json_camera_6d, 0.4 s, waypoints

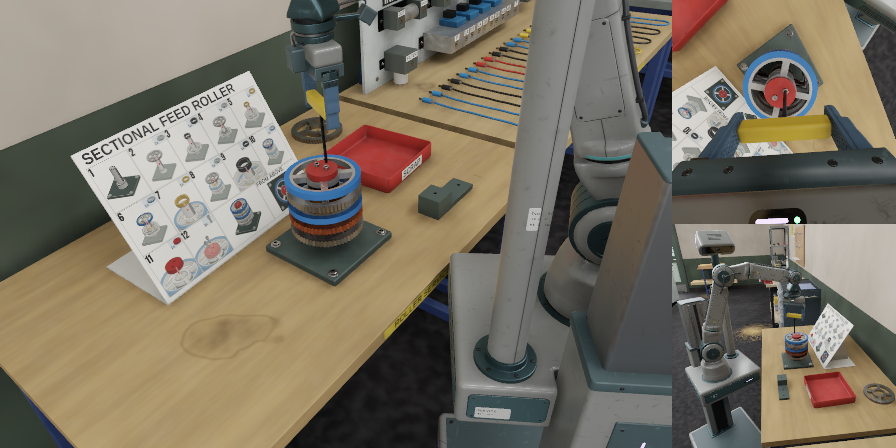R -24 -191 921, 7 80 59, 38 53 -76, 89. Base. Camera 682, -7 -80 -59
{"arm": {"position": [-0.024, -0.191, 0.921], "rotation": [0.923, -0.278, 0.267, 0.379, 0.526, -0.762], "gripper": 0.089}, "base": [0.000, 0.000, 0.000]}

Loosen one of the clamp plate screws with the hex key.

{"arm": {"position": [-0.024, -0.188, 0.922], "rotation": [0.997, -0.081, -0.019, 0.033, 0.588, -0.808], "gripper": 0.079}, "base": [0.000, 0.000, 0.000]}
